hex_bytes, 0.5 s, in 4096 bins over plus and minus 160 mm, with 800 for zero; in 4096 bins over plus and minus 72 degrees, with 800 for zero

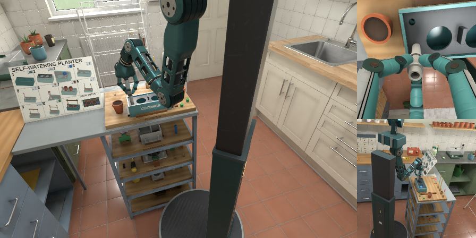R -267 504 896, 0 100 0, 95 0 -31, 11, tips 0 -15 151, 11 6 152, -13 7 152. Base. Camera 661, -3 61 79, 100 4 0

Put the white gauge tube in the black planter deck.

80980F9E6800800800FFF80080080080D8007FD800800800800800800
